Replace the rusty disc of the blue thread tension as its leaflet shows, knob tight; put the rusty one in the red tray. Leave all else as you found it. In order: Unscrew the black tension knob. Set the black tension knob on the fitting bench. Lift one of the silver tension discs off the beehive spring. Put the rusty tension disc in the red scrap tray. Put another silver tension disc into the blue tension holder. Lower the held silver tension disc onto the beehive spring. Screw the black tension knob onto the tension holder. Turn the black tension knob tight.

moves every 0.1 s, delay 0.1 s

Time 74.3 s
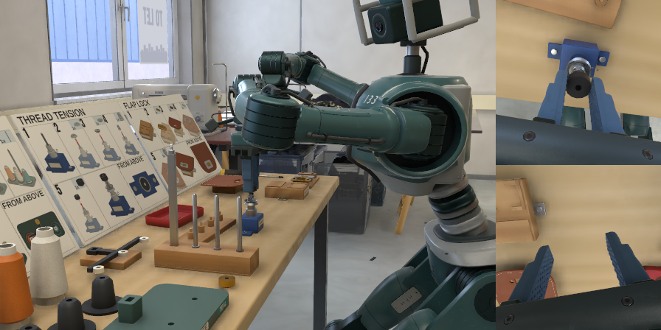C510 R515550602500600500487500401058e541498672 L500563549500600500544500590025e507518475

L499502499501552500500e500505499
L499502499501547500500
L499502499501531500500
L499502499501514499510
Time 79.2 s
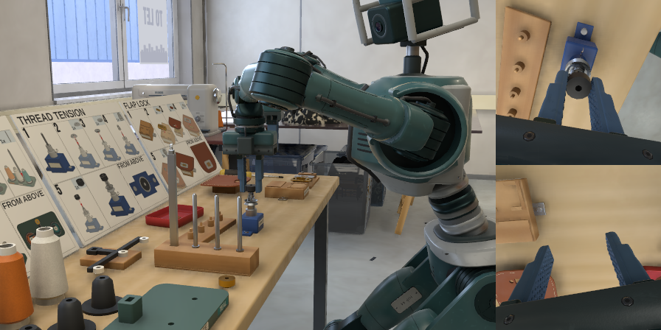C510 R515550602500600500487500401058e541498672 L499564549500600500593500464024e511502475

L500500500501554500500
L500500500501555500500e498507499
L500500500501554500500
L500500500501555500500
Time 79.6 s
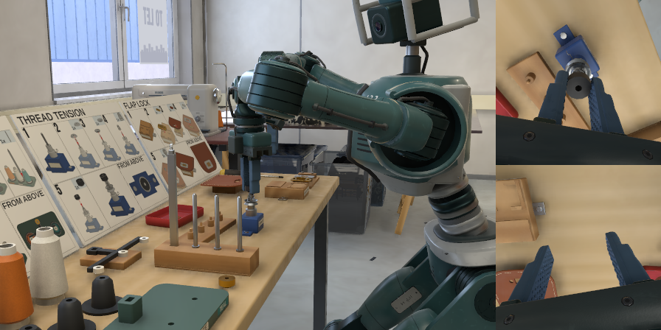C510 R515550602500600500487500401058e541498672 L499564549500600500537500407024e510506475

L500500500501555500500e499507498
L500500500502555500500
L500500499501554500500
L500500499501555500500e499506498
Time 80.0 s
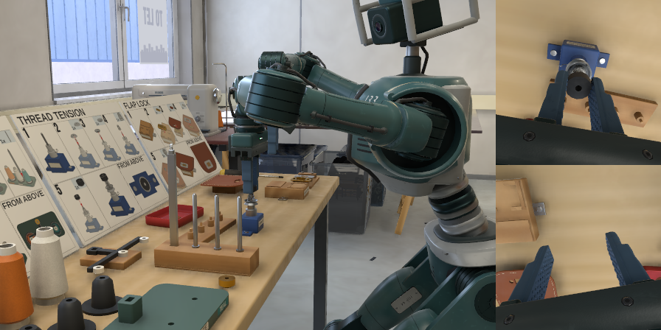C510 R515551602500600500487500401058e541499672 L499564549500600500456500410024e509509475

L500500499501555499500
L500500499501555499500
L500500499501555499500e500504499
L500500499501555500500
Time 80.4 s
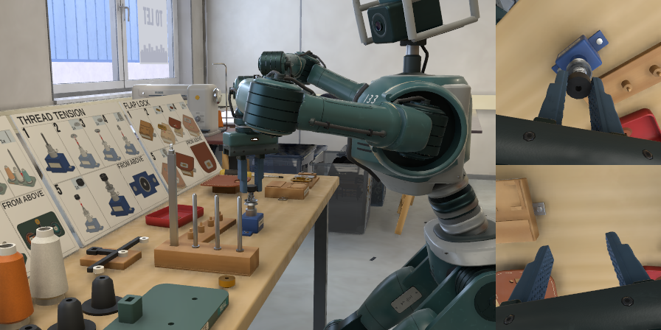C510 R515551602500600500487500401058e540498673 L499564549500600500404500473024e508512474

L500500499500554500500
L500500499500554500500
L499500499500555500500
L499500499500555500500e499505500
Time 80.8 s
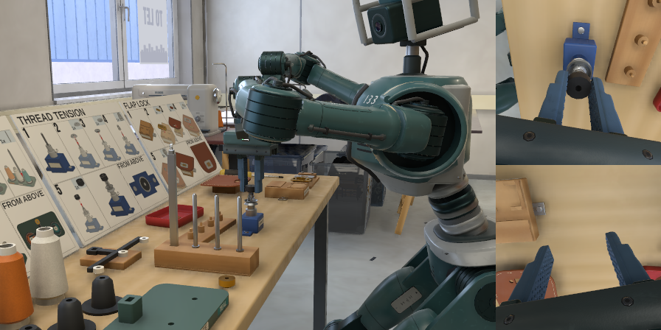C510 R515550602500600500487500401058e541498672 L500564549500600500415500553024e508515474

L499500499501554500500
L499500499501555500500e500503499
L499500499501555500500
L499500499501555500500
